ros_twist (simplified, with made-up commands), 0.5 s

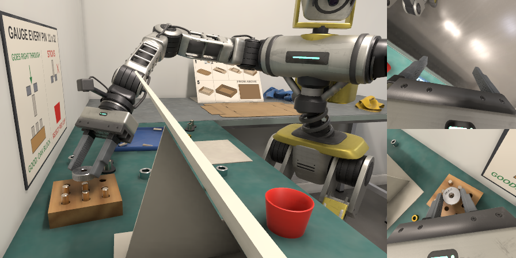R 680 -152 875, 65 26 -71, 37 -93 0, 42. L 303 463 960, 0 0 -100, 0 100 0, 110. Base. Camera 882 324 1096, -69 -67 -28, -70 71 3

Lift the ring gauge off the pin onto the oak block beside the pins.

right_twist: {linear: {x: 0.028, y: -0.069, z: 0.000}, angular: {x: 0.00, y: 0.00, z: 0.00}}
right_gripper: {position: 0.032}
left_twist: {linear: {x: 0.000, y: 0.000, z: 0.000}, angular: {x: 0.00, y: 0.00, z: 0.00}}
left_gripper: {position: 0.110}
cmd_vel: {linear: {x: 0.000, y: 0.000}, angular: {z: 0.000}}
